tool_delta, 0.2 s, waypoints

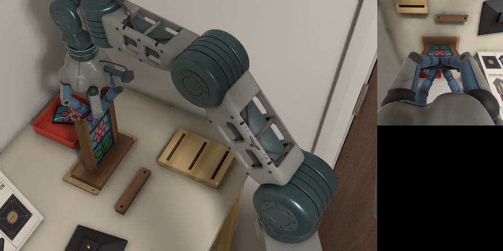R -196 861 756, 0 100 0, -95 0 -32, 19, tips 0 -19 156, 19 0 156, 0 19 157, -18 0 156. Base. Camera 1064, 1 77 63, 100 -1 0

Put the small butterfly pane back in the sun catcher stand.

R500500500500500500513t500493501i507500501m500507501r492500501 B500500500
